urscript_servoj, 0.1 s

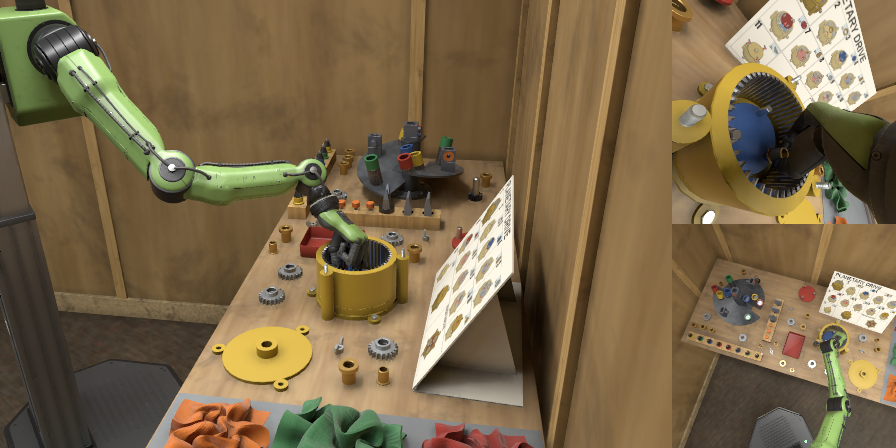R joints 19 43 63 -73 39, 448 -629 81, -32 -20 -93, 54 -84 0, 7, tips 17 31 124, 16 61 125, 6 45 62, -10 43 56. Torso joints 760. Base. Camera -228 -1620 782, 50 75 -44, 83 -56 -2
servoj([0.3336, 0.7500, 1.0925, -1.2667, 0.6754])
rq_move(237)
set_thumb([0.017, 0.031, 0.124])
set_index([0.016, 0.061, 0.125])
set_middle([0.006, 0.045, 0.062])
set_ring([-0.010, 0.043, 0.056])
set_torso([0.760])
set_base([0.000, 0.000, 0.0000])

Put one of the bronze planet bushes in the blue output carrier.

servoj([0.3251, 0.7447, 1.0858, -1.2447, 0.6714])
rq_move(255)
set_thumb([0.017, 0.041, 0.122])
set_index([0.017, 0.052, 0.122])
set_ring([-0.010, 0.044, 0.056])
set_base([0.000, 0.000, -0.0001])
